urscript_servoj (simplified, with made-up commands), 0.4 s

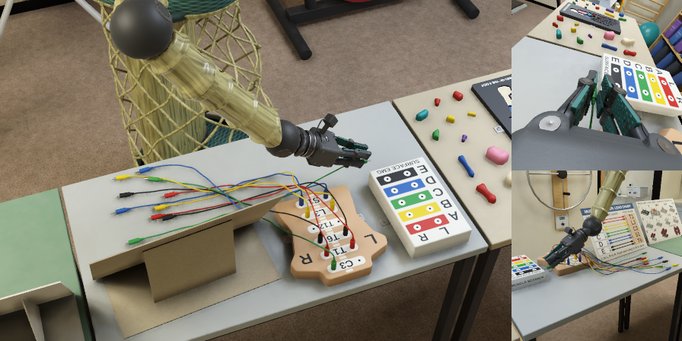R joints 115 54 16 115 103 -25 -17, 684 -288 97, 60 61 -51, 71 -70 1, 11. Torso joints 765. Camera 1132 -1499 1464, -35 57 -74, 86 50 -2
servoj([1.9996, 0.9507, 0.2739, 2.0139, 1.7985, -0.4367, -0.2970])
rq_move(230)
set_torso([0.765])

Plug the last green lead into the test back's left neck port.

servoj([2.2438, 0.8745, 0.2038, 1.9864, 1.9164, 0.0484, -0.2176])
rq_move(255)
